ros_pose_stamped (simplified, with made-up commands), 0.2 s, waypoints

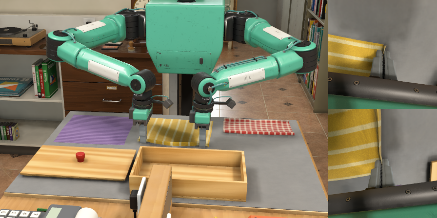R 594 -101 27, 0 0 -100, 100 -3 0, 2. L 601 104 27, 0 0 -100, 100 -3 0, 2. Base. Camera 2014 151 711, -92 -12 -37, -12 99 0
right_pose: {position: {x: 0.5935, y: -0.1010, z: 0.0271}, orientation: {x: 0.717, y: 0.697, z: -0.001, w: 0.002}}
right_gripper: {position: 0.0019}
left_pose: {position: {x: 0.6010, y: 0.1036, z: 0.0272}, orientation: {x: 0.719, y: 0.695, z: 0.002, w: 0.000}}
left_gripper: {position: 0.0019}
base: {forward: 0.0000, left: 0.0000, turn_left: 0.000}

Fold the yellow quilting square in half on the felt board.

right_pose: {position: {x: 0.5718, y: -0.1001, z: 0.0723}, orientation: {x: 0.716, y: 0.698, z: -0.002, w: 0.001}}
right_gripper: {position: 0.0000}
left_pose: {position: {x: 0.5802, y: 0.1047, z: 0.0715}, orientation: {x: 0.720, y: 0.694, z: -0.001, w: -0.001}}
left_gripper: {position: 0.0000}
base: {forward: -0.0001, left: 0.0003, turn_left: 0.000}
